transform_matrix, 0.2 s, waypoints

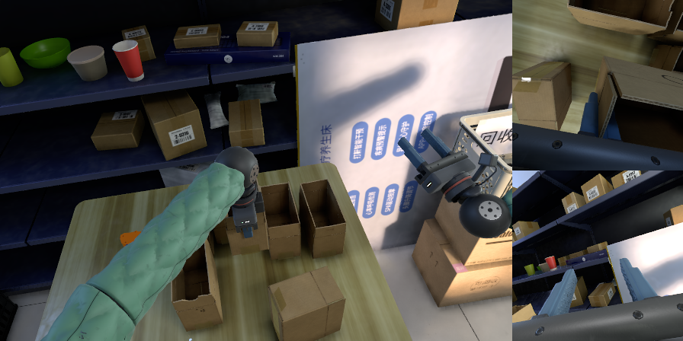R 698 278 438, 79 55 27, 58 -81 -9, 61. L 530 650 281, 0 -1 -100, 96 30 0, 2. Camera 25 492 979, 70 17 -69, 15 -99 -9
right matrix: -0.167 0.584 0.794 0.698 -0.230 -0.806 0.545 0.278 0.959 -0.091 0.269 0.438; gripper: 0.061
left matrix: -0.296 0.955 0.004 0.530 0.955 0.296 -0.006 0.650 -0.007 0.002 -1.000 0.281; gripper: 0.002

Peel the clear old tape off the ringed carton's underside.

right matrix: -0.200 0.595 0.778 0.698 -0.242 -0.800 0.549 0.280 0.949 -0.078 0.304 0.440
left matrix: -0.328 0.945 0.004 0.543 0.945 0.328 -0.006 0.631 -0.007 0.002 -1.000 0.329; gripper: 0.000
